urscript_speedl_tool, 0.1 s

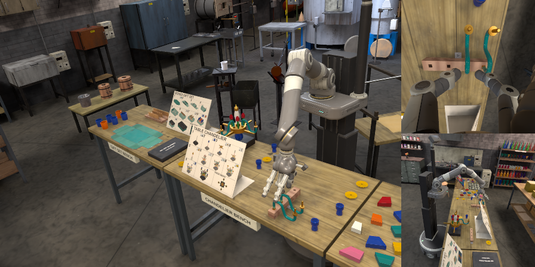R 266 955 1210, -4 100 -4, -72 -6 -69, 28, tips 0 -27 176, 30 124 157, 0 24 178, -30 124 157. Base. Camera 1958, -6 46 89, 99 14 0

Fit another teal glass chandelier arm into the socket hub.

speedl(in_tool([0.002, 0.001, 0.030, 0.00, 0.00, 0.00]), a=5)
rq_move(208)
set_thumb([0.000, 0.000, 0.000])
set_index([0.000, 0.000, 0.000])
set_middle([0.000, 0.000, 0.000])
set_ring([0.000, 0.000, 0.000])
set_base([0.000, 0.000, 0.00])
